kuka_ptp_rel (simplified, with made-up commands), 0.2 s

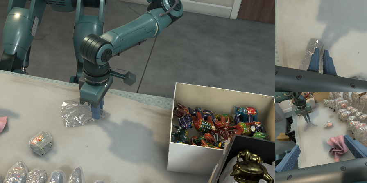R joints 17 32 -14 115 -101 73 -40, 447 -104 202, 27 82 -50, 95 -31 1, 110. L joints 35 39 -43 92 -130 95 111, 462 261 27, 0 0 -100, 98 -21 0, 10. Torso joints 192. Camera 1125 401 699, -75 -4 -66, -11 99 6

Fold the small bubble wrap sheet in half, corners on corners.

L: PTP_REL {A1 -0.18, A2 -0.13, A3 -0.13, A4 -0.39, A5 -0.21, A6 -0.46, A7 -0.16}
L: GRIP(31.2)
